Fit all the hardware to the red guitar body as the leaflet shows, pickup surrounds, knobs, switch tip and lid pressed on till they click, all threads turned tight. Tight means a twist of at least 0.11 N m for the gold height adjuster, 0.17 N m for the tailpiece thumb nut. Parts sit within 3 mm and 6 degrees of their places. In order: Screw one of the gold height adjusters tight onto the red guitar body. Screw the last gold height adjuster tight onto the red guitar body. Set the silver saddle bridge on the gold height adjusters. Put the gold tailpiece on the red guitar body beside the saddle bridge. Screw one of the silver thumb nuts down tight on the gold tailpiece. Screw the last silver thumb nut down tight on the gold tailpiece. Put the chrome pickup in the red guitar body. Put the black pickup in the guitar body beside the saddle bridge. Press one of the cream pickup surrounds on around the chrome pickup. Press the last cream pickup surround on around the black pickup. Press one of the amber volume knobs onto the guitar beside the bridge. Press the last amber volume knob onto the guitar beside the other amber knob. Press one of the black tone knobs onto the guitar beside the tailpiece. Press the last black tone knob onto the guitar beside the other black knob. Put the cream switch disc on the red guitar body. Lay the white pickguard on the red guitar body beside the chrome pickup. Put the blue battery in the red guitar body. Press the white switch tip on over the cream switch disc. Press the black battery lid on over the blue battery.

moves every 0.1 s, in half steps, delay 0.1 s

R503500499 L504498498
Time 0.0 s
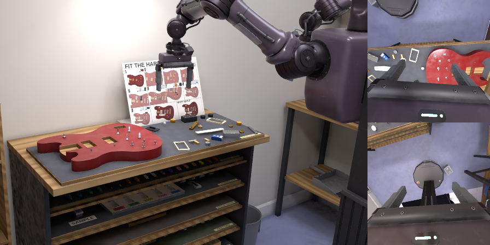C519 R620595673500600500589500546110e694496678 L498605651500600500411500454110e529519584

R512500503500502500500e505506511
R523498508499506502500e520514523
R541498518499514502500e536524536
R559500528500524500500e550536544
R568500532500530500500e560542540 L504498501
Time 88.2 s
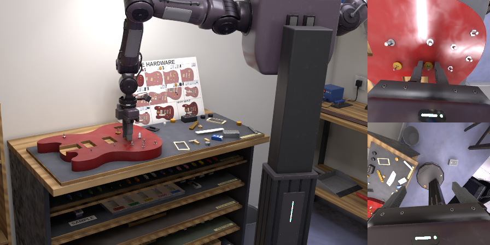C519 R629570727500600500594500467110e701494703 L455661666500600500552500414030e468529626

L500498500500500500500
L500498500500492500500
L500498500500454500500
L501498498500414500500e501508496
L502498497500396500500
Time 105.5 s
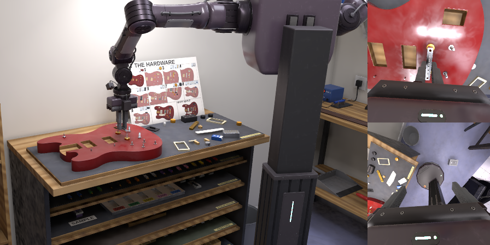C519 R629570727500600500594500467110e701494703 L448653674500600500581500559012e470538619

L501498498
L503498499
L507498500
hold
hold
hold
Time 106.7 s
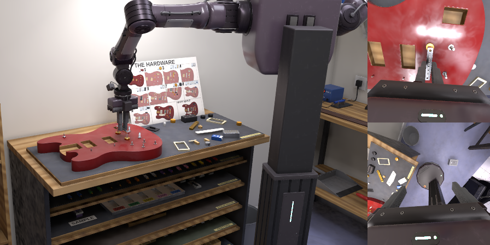C519 R629570727500600500594500467110e701494703 L449655674500600500580500560012e469538620

L504508498
L503510499
L503510499
L502508497
L502508497
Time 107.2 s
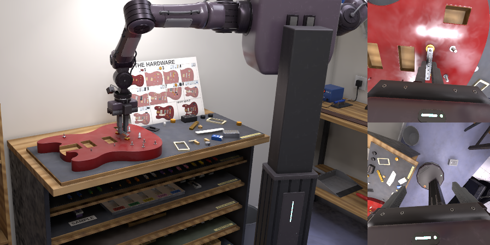C519 R629570727500600500594500467110e701494703 L449658674500600500580500560012e468538622

L503506499
L503504499
hold
hold
hold
L503504499502500501500
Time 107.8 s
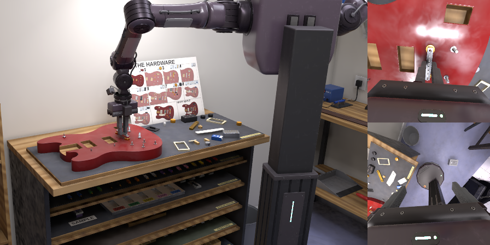C519 R629570727500600500594500467110e701493703 L449659674500600500580500560012e468538623

L503502499
L503504499
hold
hold
L503490499
L503476499
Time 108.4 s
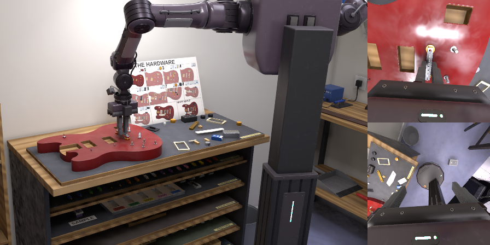C519 R629570727500600500594500467110e701494703 L449658674500600500580500560012e468538622

L502470497
L504472498e506504487
L504482498500500500500
hold
hold
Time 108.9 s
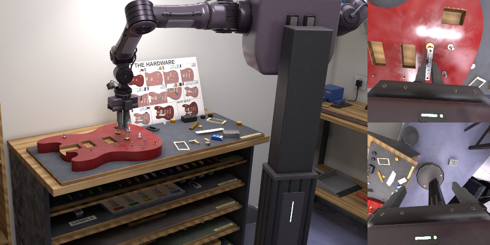C519 R629570727500600500594500467110e701494703 L449653674500600500580500560012e470538618

hold
L501500498
hold
L504502498498500499500
L503506499
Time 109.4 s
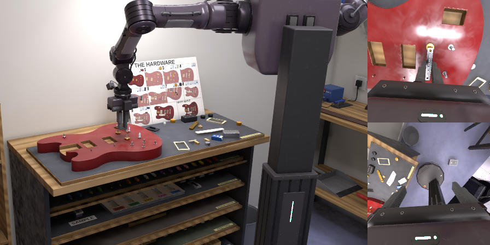C519 R629570727500600500594500467110e701494703 L449654674501600500580500560012e470538619

L501508498
L501510498
L501510498
L501508498
L504508498
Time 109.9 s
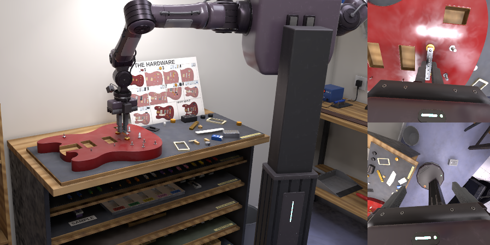C519 R629570727500600500594500467110e701494703 L449657674501600500580500559012e469538621

L503508499
L501508498
L501508498
L503506499
hold
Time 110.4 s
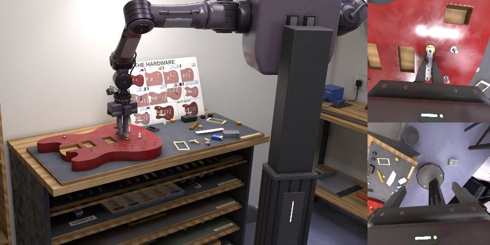C519 R629570727500600500594500467110e701494703 L449659674500600499580500560012e468539623

L501498498
hold
hold
hold
hold
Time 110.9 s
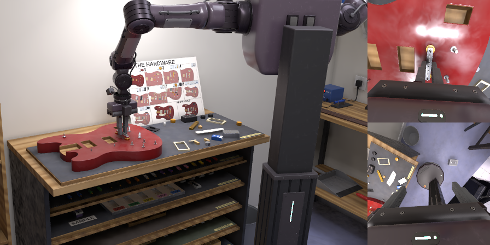C519 R629570727500600500594500467110e701494703 L449659674501600499580500559012e468539623

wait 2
L503500499502500501500
L503502499
L503504499
L503506499502500501500
hold
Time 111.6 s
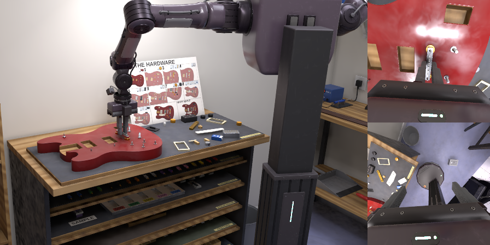C519 R629570727500600500594500467110e701494703 L449659674500600500580500559012e468538623

hold
L503492499
L504478498
L502470497
L504472498
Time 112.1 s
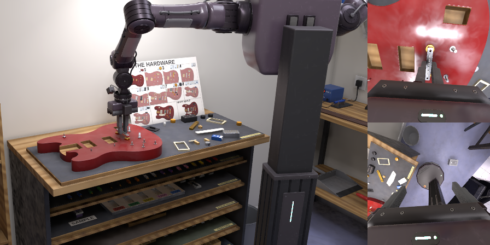C519 R629570727500600500594500467110e701494703 L449656674500600500580500559012e469538620

L504482498
hold
hold
hold
hold
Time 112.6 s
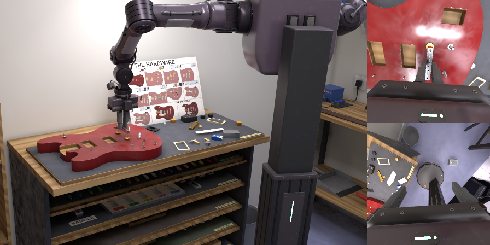C519 R629570727500600500594500467110e701494703 L449653674500600500580500559012e470538619

hold
L504500498
L504502498
L501504498499500502500
L501508498
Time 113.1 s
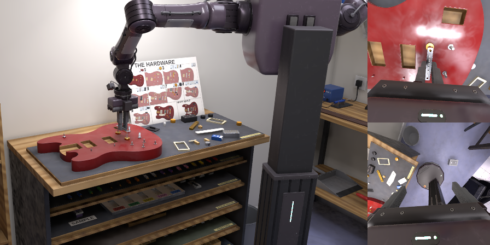C519 R629570727500600500594500467110e701494703 L449654674500600500580500559012e469538620

L501510498
L501508498
L504508498
L504508498
L503508499
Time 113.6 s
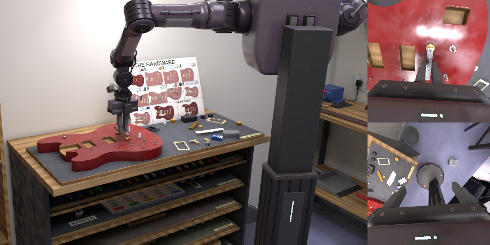C519 R629570727500600500594500467110e701494703 L449657674499600500580501559012e469538622

L503508499
L502508497
L502506497
hold
hold
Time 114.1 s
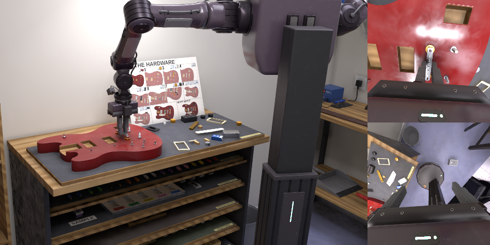C519 R629570727500600500594500467110e701494703 L449659674499600500580501559012e468538623

hold
hold
L502504497501498498500
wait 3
L504504498500500500500
hold
hold
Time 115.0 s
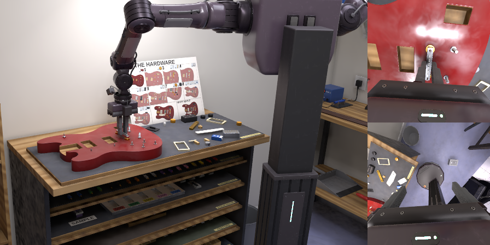C519 R629570727500600500594500467110e701494703 L449659674500600500580500560012e468538623

L502490497
L502476497
L504470498
L504472498
hold
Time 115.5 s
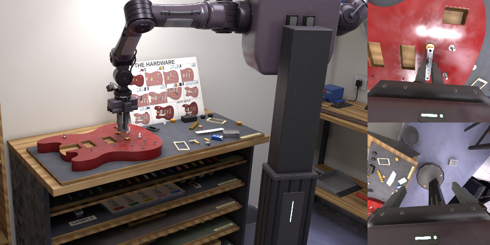C519 R629570727500600500594500467110e701494703 L449654674500600500580500560012e470537619

L501494498
hold
hold
hold
hold
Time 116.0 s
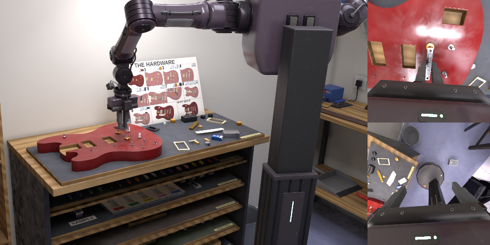C519 R629570727500600500594500467110e701494703 L449653674500600500580500560012e470537619

L504498498
L504500498
L503504499
L501508498
L501510498
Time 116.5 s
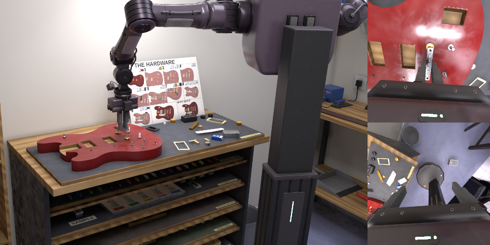C519 R629570727500600500594500467110e701494703 L449655674500600500580500560012e469537620

L501508498499500502500
L504508498
L504508498
L503508499
L503508499
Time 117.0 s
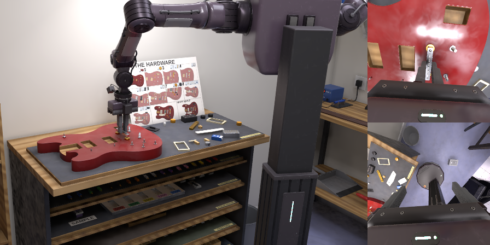C519 R629570727500600500594500467110e701494703 L449658674500600500580501560012e468538622

L503508499
hold
L502500497
hold
hold
L502500497500500500510
L502500497500500500508
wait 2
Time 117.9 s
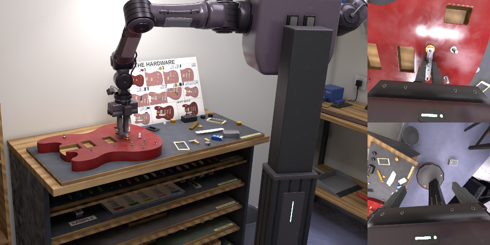C519 R629570727500600500594500467110e701494703 L449659674500600500580500560012e468538623

hold
L503500499
hold
hold
hold
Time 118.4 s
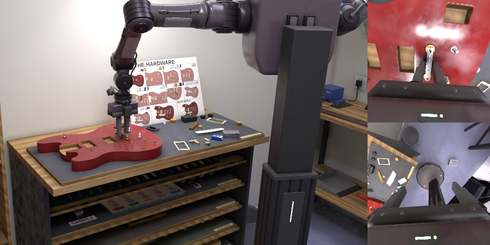C519 R629570727500600500594500467110e701494703 L449659674500600500580500560020e468538623

L501480498
L505464503501500498511e506500480
L528460524501504498500e506504492
L554464549500512500500e496506509
L571478570499520502500
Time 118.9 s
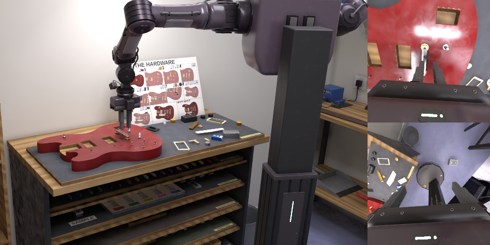C519 R629569727500600500594500467110e701494703 L454652679500600500583500556025e469538621

L582492582500528500500
L587498586500534500500
L585500584500534500500
L585498582500534500500
L588498581500534500500
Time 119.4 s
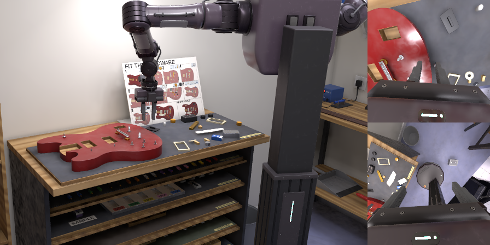C519 R629570727500600500594500467110e701494703 L477651703500600500596500529031e464541642

L586498583500532500500e501508612
L586498583500532500500e511504616
L585496584500534500500
L585498584501534498500
L585500584501532498500
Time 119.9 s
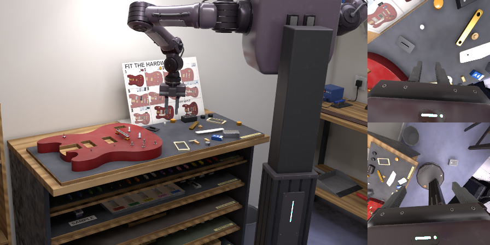C519 R629570727500600500594500467110e701493703 L500651727500600499600500497031e468543672

L585504582500532500500
L583512581502534501500
L581522577502532501500e568516596
L563542560500520500500e565524578
L544556542501510498500e555534554
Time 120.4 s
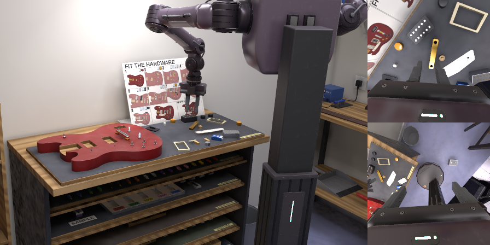C519 R629570727500600500594500467110e701494703 L522657748500600499595500470031e484548698

L521554519
L505538503
L498520496
hold
hold
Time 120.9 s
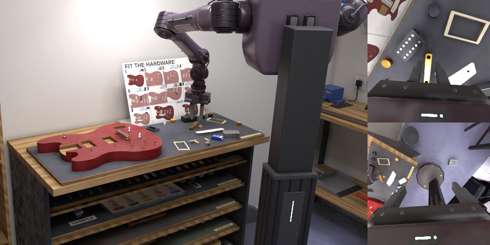C519 R629570727500600500594500467110e701494703 L525666751500600500595500468031e489554702

hold
L498512499
L497524498502498501500
L499526497
L499520497
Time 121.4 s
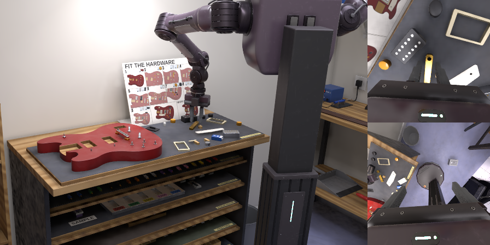C519 R629570727500600500594500467110e701494703 L524670751500600500595500469031e490556702

L499512497
hold
hold
L499498497500500500469
L499498497
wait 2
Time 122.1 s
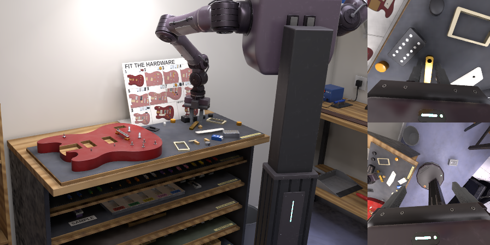C519 R629570727500600500594500467110e701494703 L524672751500600500595500469022e490557702

hold
hold
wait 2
L501482498
L499460497
L496432495500498500500
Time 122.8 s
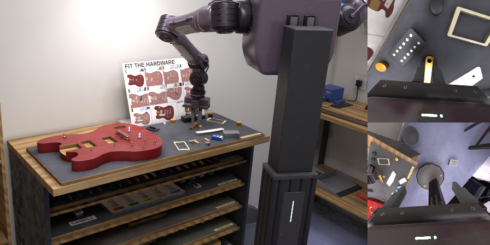C519 R629570727500600500594500467110e701494703 L524669751500600500595500469017e489555702

L487414487500494500500
L461416464500482500500
L438432439498470499500
L420460422498466499500
L412482416500464500500e446484408
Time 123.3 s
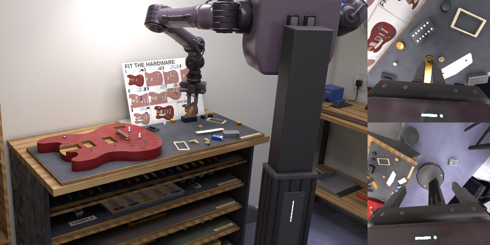C519 R630570727499600500594500467110e701494703 L514650742500600501599500485017e474545686

L409496414500464500500e456488405
L410498415500464500500e464488400
L412500416497462501500
L414498417499462502500
L413498414500464500500
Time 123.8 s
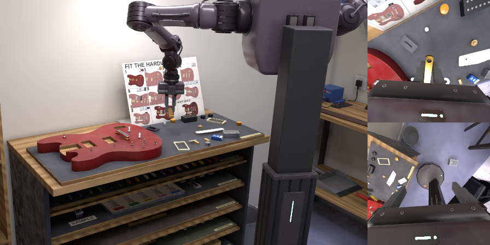C519 R629570727500600500594500467110e701494703 L489649719500600500598500520017e464542656

L411498413500464500500
L411498413500464500500
L414500417500464500500
L421504425499470502500
L431510434499478502500
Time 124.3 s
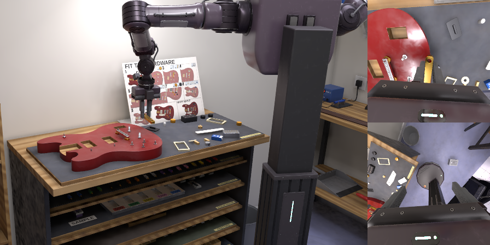C519 R629570727500600500594500467110e701494703 L462650693500600500584500554017e466539632

L455518455500488500500
L478522475
L494514491
L501502498499500502500
hold
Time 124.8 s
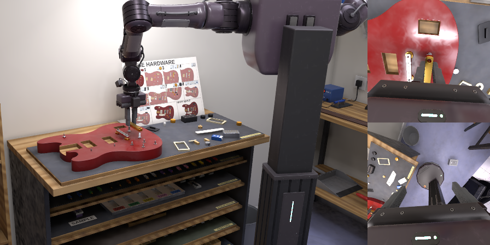C519 R629570727500600500594500467110e701494703 L455654687500600500581500559017e466539629

hold
hold
hold
L501500498
L502502497501498498500
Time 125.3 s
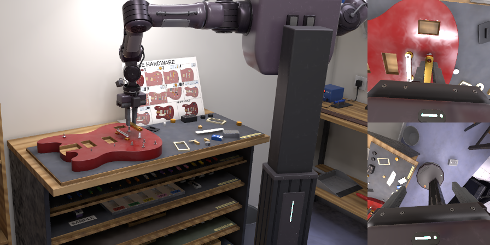C519 R629570727500600500594500467110e701494703 L455654687500600500581501559017e466539629

L504504498
L504506498
L504506498
L503508499
L503508499
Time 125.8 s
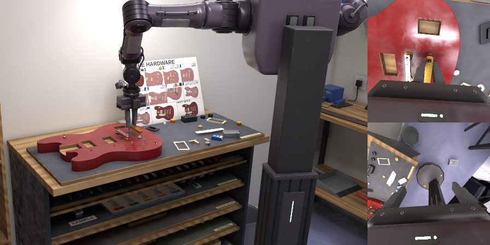C519 R629570727500600500594500467110e701494703 L456657687500600500580500559017e466539630

L502508497
L501508498
L501508498
L504508498
L504510498
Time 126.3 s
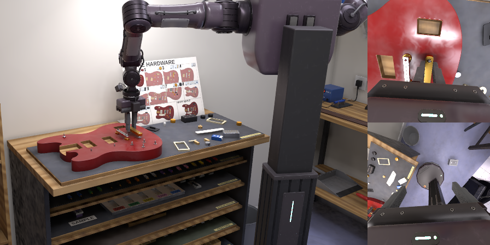C519 R629570727500600500594500467110e701494703 L456659687500600500580500559017e465540632

L503508499
L501506498
hold
hold
hold
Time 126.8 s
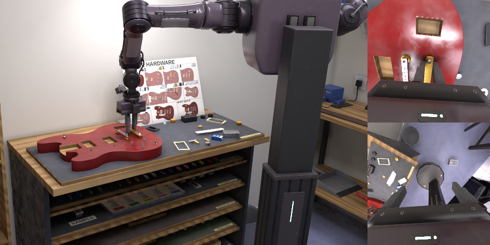C519 R629570727500600500594500467110e701494703 L456661687500600500580500559017e465540634

L501498498
hold
hold
hold
L501498498500500500510
L501498498500500500508
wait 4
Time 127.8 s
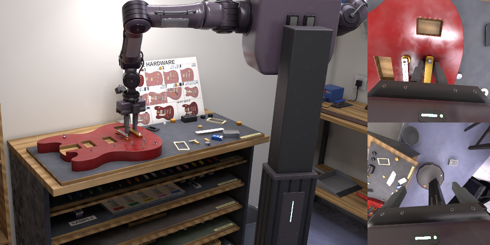C519 R629570727500600500594500467110e701494703 L455661687501600500580500559025e465540633

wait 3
L504482498
L507464497499498502510
L530454499501490503500
L559456499500480500500
L579470501500464500500
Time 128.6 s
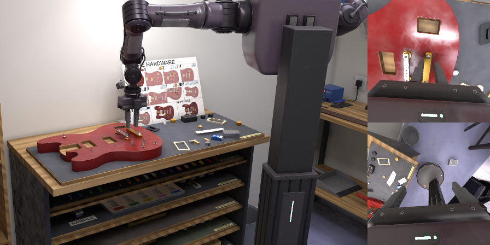C519 R629570727500600500594500467110e701494703 L460653687500600500577500564035e467538627

L585488502500452500500
L587498501500448500500
L587500501500448500500
L587500501498448499500
L588498499498446499500
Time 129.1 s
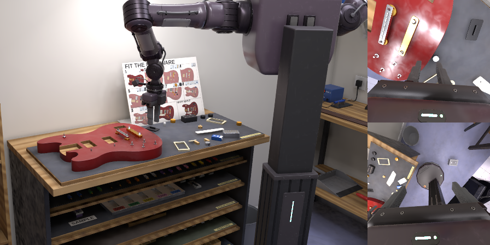C519 R629570727500600500594500467110e701494703 L483651688499600500541500591035e466539630

L588498499500446500500
L588498502500448500500
L588500502500448500500
L588500502500446500500
L587502501500446500500e498520578
